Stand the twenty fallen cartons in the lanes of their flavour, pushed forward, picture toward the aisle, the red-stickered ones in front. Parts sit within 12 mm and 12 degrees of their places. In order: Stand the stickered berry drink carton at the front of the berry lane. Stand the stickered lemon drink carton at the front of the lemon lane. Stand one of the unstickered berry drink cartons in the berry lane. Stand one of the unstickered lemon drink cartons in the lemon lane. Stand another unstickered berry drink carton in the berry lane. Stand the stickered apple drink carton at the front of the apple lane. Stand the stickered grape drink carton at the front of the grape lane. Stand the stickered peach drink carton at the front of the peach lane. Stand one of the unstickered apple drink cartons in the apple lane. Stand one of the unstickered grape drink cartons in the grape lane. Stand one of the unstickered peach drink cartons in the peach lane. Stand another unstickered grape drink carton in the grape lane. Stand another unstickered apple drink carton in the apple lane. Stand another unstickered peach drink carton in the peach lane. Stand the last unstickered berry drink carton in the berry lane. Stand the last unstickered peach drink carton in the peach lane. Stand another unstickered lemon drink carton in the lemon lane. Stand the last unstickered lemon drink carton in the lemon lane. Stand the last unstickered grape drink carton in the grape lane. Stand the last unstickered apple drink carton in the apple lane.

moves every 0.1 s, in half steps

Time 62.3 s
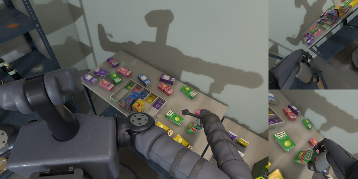C550 R581695354499600501544500590026t515518624i515576625m506544567r490540559l479540553e560618258 L357677381500600500431500428036t515489624i515417625m506457574r490460566l478461559e309642293

R424424557510474521500e504464518
R411450573509468520500i501493499m500501498r500501499l500501499e530498535
R406474584506464520500e554520553
R405488588503462517500e567530574
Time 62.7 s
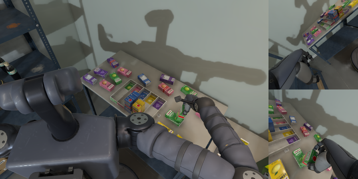C550 R561685370484599503521500598027t515518624i515576625m506545564r490541558l479541552e565615265 L356677381500600500431500428036t515489624i515417625m506457574r490460566l478461559e309642293

R406496590503460514500t501507499r499501499
R405498591502458513500
R402498591501458510500
R402500591501458507500
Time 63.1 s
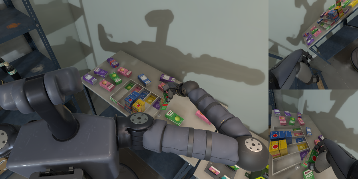C550 R539685389476597497489500599027t515518624i515576625m506545564r490542557l478541552e580623289 L357677381500600500431500428036t515489624i515417625m506457574r490460566l478461559e309642293

R402502591499458504500
R400502593500458503500
R400502593503458500500
R399502591503458497500
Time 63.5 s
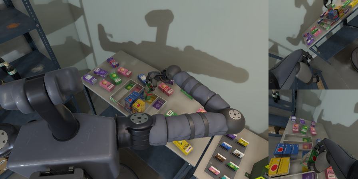C550 R517685409477597489458500591027t515518624i515576625m506545564r490542557l478541552e585636322 L357677381500600500431500428036t515489624i515417625m506457574r490460566l478461559e309642293

R399500591503460494500
R397500590504462493500e450550647
R395500587508464491500e435532641
R393500574510464490500
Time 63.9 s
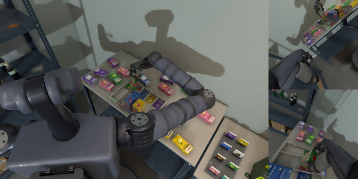C550 R495686428486598487434501575027t515518624i515576625m506545564r490542557l478541552e574648355 L357677381500600500431500428036t515489624i515417625m506457574r490460566l478461559e309642293

R395500518511470489500
R401500458513476490500
R419500429514486491500
R439500428513496490500
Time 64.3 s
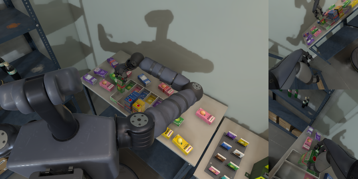C550 R476686420496600495423500564027t515518624i515576625m506545564r490542557l478541552e565650367 L356677381500600500431500428036t515489624i515417625m506457574r490460566l478461559e309642293

R456502445511500491500
R467502462508500494500
R481502479504500496500
R494500492501500499500
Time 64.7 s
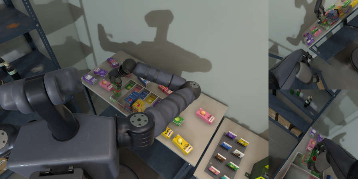C550 R470687413501600500424500564027t515518624i515576625m506545564r490542557l478541552e563650369 L356677381500600500431500428036t515489624i515417625m506457574r490460566l478461559e309642293

hold
hold
R501510499
R500522497
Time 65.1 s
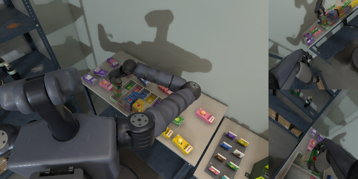C550 R470688413500600500423500564027t515518624i515576625m506545564r490542557l478541552e563651369 L357677381500600500431500428036t515489624i515417625m506457574r490460566l478461559e309642293

R494526492
R489526486
R484520482
R484516482
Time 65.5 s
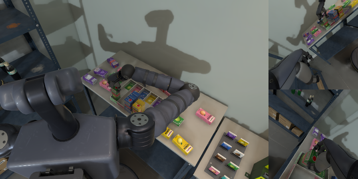C550 R468694410500600500424500564027t515518624i515576625m506545564r490542557l478541552e563654369 L357677381500600500431500428036t515489624i515417625m506457574r490460566l478461559e309642293

R489512486
R496514493t500505499i501494499e496500501
R500512497t500502500i500498500
R500510500t500499500i500501500
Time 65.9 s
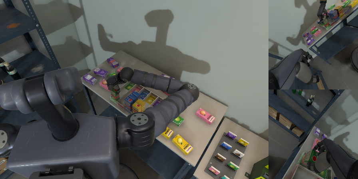C550 R467696409500600500423500564027t515518624i515576625m506545564r490542557l478541552e562654369 L357677381500600500431500428036t515489624i515417625m506457574r490460566l478461559e309642293

Rt500498500i500503500
Rt500497500i500504500
Ri500503500
Ri500501500
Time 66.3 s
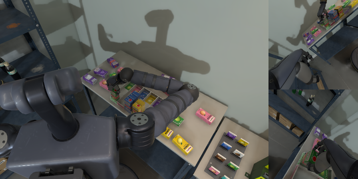C550 R467697409500600500423500564033t515515624i515580625m506545564r490542557l478541552e562655369 L357677381500600500431500428036t515489624i515417625m506457574r490460566l478461559e309642293

R500496500m500499502r500500502l500500502
R501476501m500499505l500500503
R501458510500502500500m500499507r500499506
R499460538497516503500m500500506l501498505
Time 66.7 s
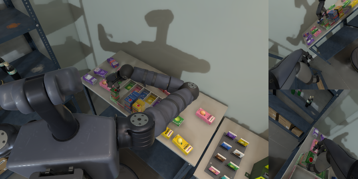C550 R467691411500600500425500566032t515514624i515579625m506543570r490541561l478541555e562653370 L357677381500600500431500428036t515489624i515417625m506457574r490460566l478461559e309642293

R495476568496532504500t500496500i500503500m500500505r500499505l501498503
R495494588494546506500r500499503l501499503
R497508595494554509500t500497500i500503500m500500502r500500502
R497514592496556510500l500500502e461508531
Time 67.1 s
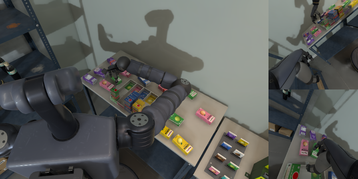C550 R465690429493600496452500588037t515511624i515582625m506543574r490540565l479539559e555654377 L356677381500600500431500428036t515489624i515417625m506457574r490460566l478461559e309642293

R496514586496558510500
R498514582499558510500
R498516582499558510500
R499516581500556511500
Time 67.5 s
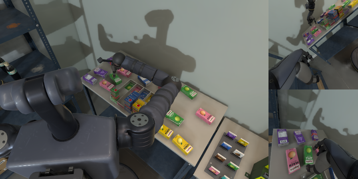C550 R464693448484599498494501600037t515511624i515583625m506543574r490540566l478539560e545656383 L357677381500600500431500428036t515489624i515417625m506457574r490460566l478461559e309642293

R498518579503556511500
R496518578504558510500e442508527
R496520578504558510500
R495522579504558510500
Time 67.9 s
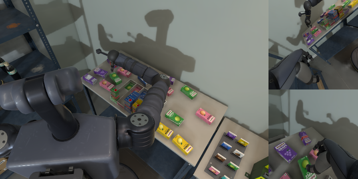C550 R463697463478597507531500595037t515511624i515583625m506543574r490540566l478539560e532659389 L357677381500600500431500428036t515489624i515417625m506457574r490460566l478461559e309642293

R495526582506558508500
R495530585509556508500
R494534583509554508500
R495540574507546507500
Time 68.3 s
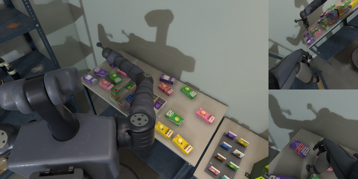C550 R461704484477595521570501572037t515511624i515583625m506543574r490540566l478539560e511660393 L357677381500600500431500428036t515489624i515417625m506457574r490460566l478461559e309642293

R495542562507536504500
R496540541504522501500
R497532520
R501518507
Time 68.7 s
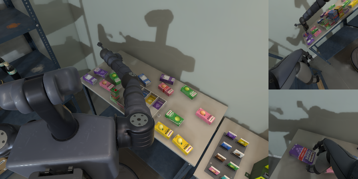C550 R460711491479594526579501562037t515511624i515583625m506543574r490540566l478539560e493659394 L356677381500600500431500428036t515489624i515417625m506457574r490460566l478461559e309642293

R503508503
hold
hold
hold
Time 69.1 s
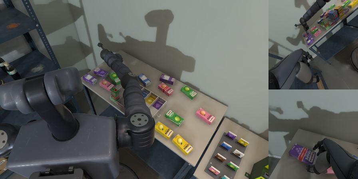C550 R461712492479594526579500562037t515511624i515583625m506543574r490540566l478539560e492660393 L357677381500600500431500428036t515489624i515417625m506457574r490460566l478461559e309642293

hold
R501506499501502499500
R500514500t500504500i500495500
R500518500500502500500t500505500
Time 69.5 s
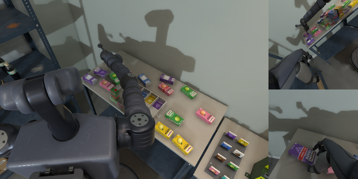C550 R461714492480594527579500561036t515511624i515582625m506543574r490540566l478539560e491660393 L357677381500600500431500428036t515489624i515417625m506457574r490460566l478461559e309642293

R500516500t500505500i500495500
R500510500t500504500i500495500
R500506500t500504500i500500501
Ri500501500
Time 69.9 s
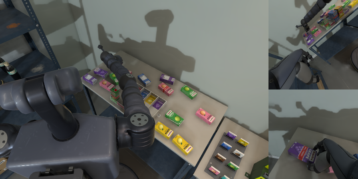C550 R461717492480594527580500560029t515517624i515578626m506543574r490540566l478539560e489661393 L357677381500600500431500428036t515489624i515417625m506457574r490460566l478461559e309642293

Rt500501500i500498500
Rt501505499i501492499m500500498r500500498l501500498
Ri501491499m500500497r500500497
R500496500t500507499i501492499m500500497l501500497
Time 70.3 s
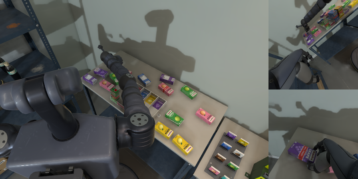C550 R461717492480594527580500560027t515517624i515575625m506544572r490540564l479539558e489661393 L357677381500600500431500428036t515489624i515417625m506457574r490460566l478461559e309642293

R500476500t500508499m500500497r500500497l501500497
R500450500m500500497r500500497
R500428500501500501500m500500497l500500498e531470511
R503412497501498501500m500500497r500500497l500500498
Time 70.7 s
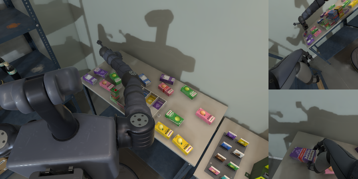C550 R461707492479594528580500560026t515518624i515575625m506544569r490540561l479539555e493657394 L356677381500600500431500428036t515489624i515417625m506457574r490460566l478461559e309642293

R508396489501492501500
R517392477501484501500m500500497r500501498l500501498
R534424457500476500500
R545462437500470500500
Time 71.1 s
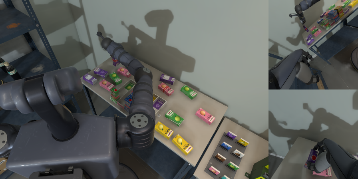C550 R464687487476594526573499569026t515518624i515575625m506544565r490541559l478540553e510653395 L356677381500600500431500428036t515489624i515417625m506457574r490460566l478461559e309642293

R553484426500466503500m500501499r500501499l500501499e636514468
R564492412500460503500
R571494399499452501500
R574496393499446501500
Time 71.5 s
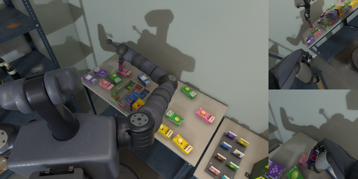C550 R479685465468593517545499589027t515518624i515575625m506545564r490542558l478541552e541656385 L357677381500600500431500428036t515489624i515417625m506457574r490460566l478461559e309642293

R574498393500444503500
R574502393500444503500e621486394
R573502395499444501500e608474387
R573502395499442501500e590466386
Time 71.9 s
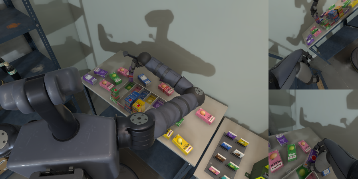C550 R495685442464593502505500600027t515518624i515575625m506545564r490542558l478541552e567654363 L357677381500600500431500428036t515489624i515417625m506457574r490460566l478461559e309642293

R571500396499442504500
R571500396499444504500
R573500398500444503500
R573500398499446501500
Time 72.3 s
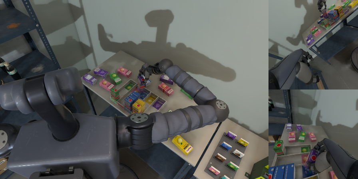C550 R511685419465593487464500593027t515518624i515575625m506545564r490542558l478541552e581646339 L357677381500600500431500428036t515489624i515417625m506457574r490460566l478461559e309642293

R571500396497448503500
R571502396497448503500
R564500398500452503500
R533500398500456503500
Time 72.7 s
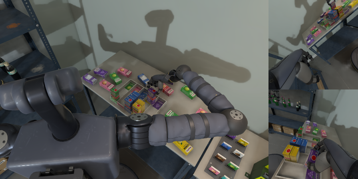C550 R524686398470592475436500577027t515518624i515575625m506545564r490542558l478541552e585634320 L357677381500600500431500428036t515489624i515417625m506457574r490460566l478461559e309642293

R499502401497462503500t502507499i500493499r500501499
R472504417496478501500
R457504435
R460502452
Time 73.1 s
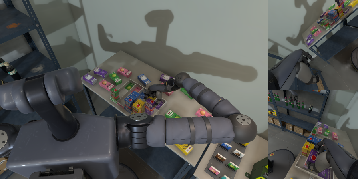C550 R519686378474592469424500564027t516518624i514575625m506545564r490542557l478541552e584627310 L356677381500600500431500428036t515489624i515417625m506457574r490460566l478461559e309642293

R471502466
R486502483
hold
hold
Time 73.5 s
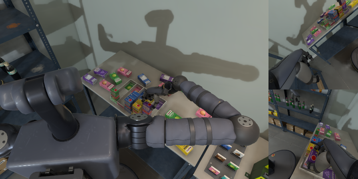C550 R516687375474592469424500565027t516518624i514575625m506545564r490542557l478541552e584625308 L357677381500600500431500428036t515489624i515417625m506457574r490460566l478461559e309642293

hold
R499510499
R499522496
R494528492t499507499i501493499
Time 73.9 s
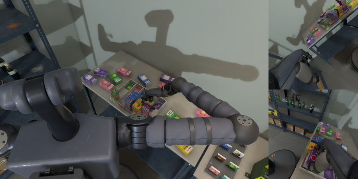C550 R516690375474591469424500565027t516518624i514575625m506545564r490542557l478541552e584626308 L357677381500600500431500428036t515489624i515417625m506457574r490460566l478461559e309642293

R489528486
R484522482
R484514482
R490512487
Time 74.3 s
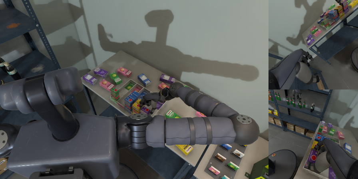C550 R513695371474591469424500565027t514518624i515575625m506545564r490542557l478541552e584625308 L357677381500600500431500428036t515489624i515417625m506457574r490460566l478461559e309642293

R494514494t501505500i501495500
R499514499t500502500i500498500
R500510500t500499500i500501500
R500506500t500499500i500503500
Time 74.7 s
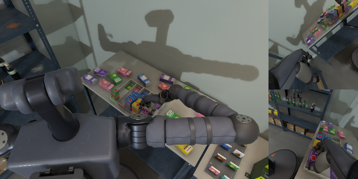C550 R513697370474591469424500565029t514516624i515575625m506545564r490542557l478541552e584625309 L357677381500600500431500428036t515489624i515417625m506457574r490460566l478461559e309642293

Rt500497500i500505500
hold
hold
hold
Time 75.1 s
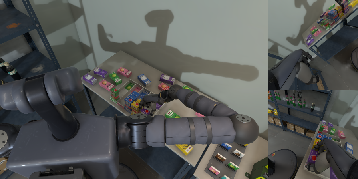C550 R513697371474591469424500565032t514514624i515578625m506545564r490542557l478541552e584626309 L357677381500600500431500428036t515489624i515417625m506457574r490460566l478461559e309642293

R500496500i499502500
R503474503
R509454508500502500500e498498482
R526460525503518497500m500500501r500500501l500500501
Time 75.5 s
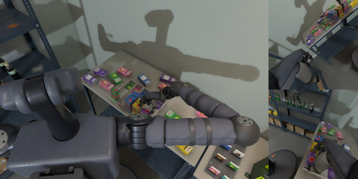C550 R514691372474592470425500566034t514514624i514580625m506545564r490542557l478541552e584625307 L356677381500600500431500428036t515489624i515417625m506457574r490460566l478461559e309642293

R543478545506538494500t500497500i500503500m500499503r500499502
R553496555508552491500t501497500i501503500m500499505r500500503l501498503
R556508558508558489500m500500506r500500504l500499502
R554514556506560486500m500500506r500500504l501497504
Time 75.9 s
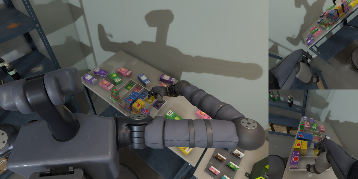C550 R524690383471594484451500587037t515511624i515583626m506544569r490542560l478540555e582620302 L357677381500600500431500428036t515489624i515417625m506457574r490460566l478461559e309642293

R550516555506558486500m500500505
R544516549506554486500l501499503e496476521
R540514545503552486500r500500502e503504523
R540514545501554487500e510532524
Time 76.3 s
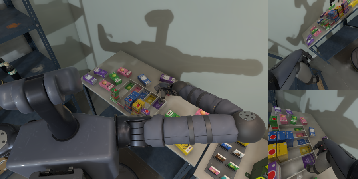C550 R534694394477597497491501600038t515511624i515583626m506544574r490542563l479538558e582616306 L356677381500600500431500428036t515489624i515417625m506457574r490460566l478461559e309642293

R543516551500558486500l500500501
R547520555498560484500r500499501
R549522559498562484500l500501501
R549526562496562484500
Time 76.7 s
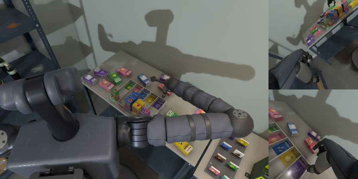C550 R546699408489599504539501592038t515511624i515583626m506544574r490541565l479539559e585628316 L357677381500600500431500428036t515489624i515417625m506457574r490460566l478461559e309642293

R550530563493562485500r500499501
R549538559491558486500
R546548553491550489500
R533548541494536492500
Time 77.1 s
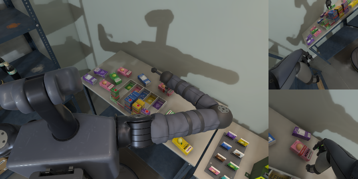C550 R556707420498600501572501569038t515511624i515583626m506544574r490540566l479539559e583647333 L357677381500600500431500428036t515489624i515417625m506457574r490460566l478461559e309642293

R517542522
R507528507
R503514500
hold
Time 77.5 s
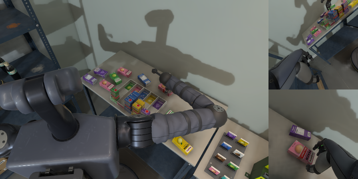C550 R558712422500600500575500567038t515511624i515583626m506544574r490540566l479539559e581652336 L357677381500600500431500428036t515489624i515417625m506457574r490460566l478461559e309642293

hold
hold
R499506499499502499500
R499514496t500504500i500496500
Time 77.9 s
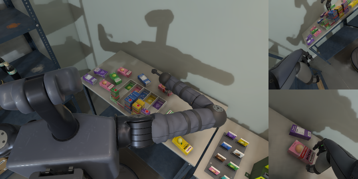C550 R557713422500600500575500566038t515511624i515583626m506544574r490540566l479539559e581652337 L357677381500600500431500428036t515489624i515417625m506457574r490460566l478461559e309642293

R500518497t500505500i500495500
R500516500
R500512500t500504500i500495500
Rt500503500i500495500
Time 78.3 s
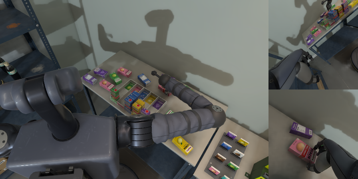C550 R558716422500600500575500566030t515516624i515578626m506544574r490540566l479539559e581653337 L357677381500600500431500428036t515489624i515417625m506457574r490460566l478461559e309642293

R499502499t500503500i500499500
Rt500499500i500501500
Rt500503499i501495499
Rt500507499i501491499m500500497r500500497l500500497
hold
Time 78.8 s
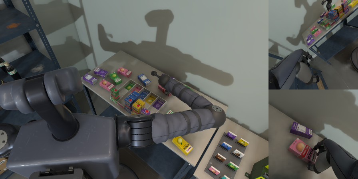C550 R557717422500600500575500566027t515517624i515575625m506544573r490540564l479539558e581653337 L357677381500600500431500428036t515489624i515417625m506457574r490460566l478461559e309642293

Rm500500497
R499494501t500507499m500500497r500500497l501501498
R494476506m500500497l501501498
R490454513m500500497r500500497l501501498
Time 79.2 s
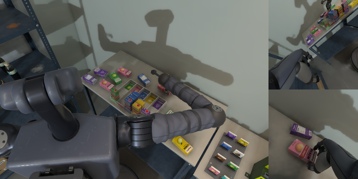C550 R557713423500600500575500566027t515517624i515575625m506544569r491540561l479540555e580653337 L357677381500600500431500428036t515489624i515417625m506457574r490460566l478461559e309642293

R483432520i500493499m500500497r500500497l500500498
R478418526500498500500
R466408534500486500500m500500497r499501498l500501498
R455408537499470501500
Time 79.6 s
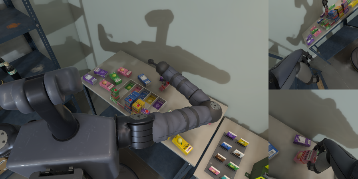C550 R550695429500600500570500571027t515518624i515575625m506544565r490541558l479541553e579653343 L357677381500600500431500428036t515489624i515417625m506457574r490460566l478461559e309642293

R445424524500456500500
R435442509500446500500m500501499r500502499e500484508
R425466496500440500500
R424482489501440501500
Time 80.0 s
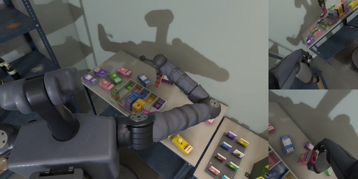C550 R538685431501600499541500591027t515518624i515575625m506544564r490542558l479541552e578651346 L357677381500600500431500428036t515489624i515417625m506457574r490460566l478461559e309642293

R423496484501440501500
R425500482499440501500
R425502482499440501500
R426502484501440501500
